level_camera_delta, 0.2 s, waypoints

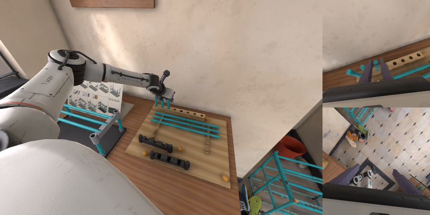R 470 307 -179, 0 100 0, 26 0 -97, 128. L 51 467 643, 34 75 57, 86 0 -51, 27. Base. Head 40 40. Camera 573, 0 64 77, 100 0 0

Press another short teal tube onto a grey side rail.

R500500500 L500505500 E499500
